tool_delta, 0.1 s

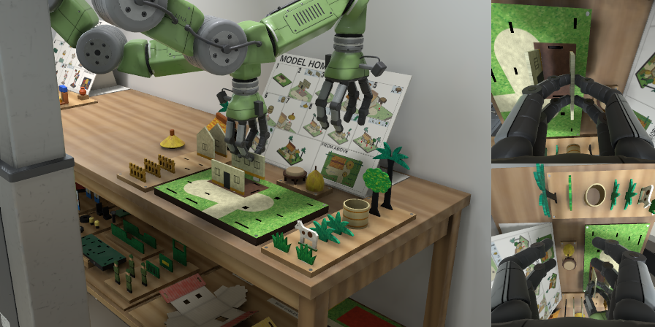R 208 348 1170, 0 100 0, -73 0 -69, 58, tips 18 -37 147, 18 36 147, -18 36 147, -18 -36 147. L 7 457 1273, 4 100 4, 72 -6 69, 0, tips 18 6 146, 18 -9 146, -18 -8 146, -18 6 145. Base. Camera 535, 0 35 93, 100 0 0

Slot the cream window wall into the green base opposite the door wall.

R500500500500500500501t500500500i500500500m500500500r500500500 L500500502500500501500t500475485i500536475m500535476r500468478 B500500500
